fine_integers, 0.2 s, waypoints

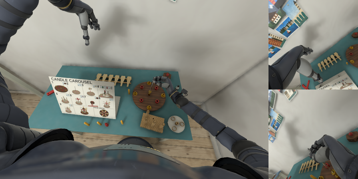R 544 -63 219, 18 98 -4, 98 -18 9, 4, tips 15 35 125, 21 55 126, 4 54 125, -12 51 122, -27 52 110. L 515 255 515, 0 0 -100, -100 0 0, 96, tips 15 12 123, 21 -106 124, 4 -106 125, -13 -107 122, -28 -104 102. Base. Camera 119 11 753, 52 8 -85, 15 -99 0
54400,-6284,21910,-13385,-12181,-13802,430,1534,3529,12455,2109,5516,12589,368,5402,12496,-1242,5121,12212,-2708,5166,10951,51452,25502,51468,22210,-22203,-9,9600,1509,1202,12308,2106,-10567,12423,401,-10620,12530,-1250,-10690,12154,-2810,-10438,10221,0,0,0

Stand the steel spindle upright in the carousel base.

53881,-5555,21110,-13481,-12598,-13845,0,1512,3916,12353,2082,5292,12557,393,5300,12414,-1286,5039,12185,-2702,5164,10952,51409,25533,51463,22209,-22204,-8,9600,1509,1202,12308,2107,-10567,12423,401,-10620,12530,-1250,-10691,12154,-2810,-10438,10221,0,0,0
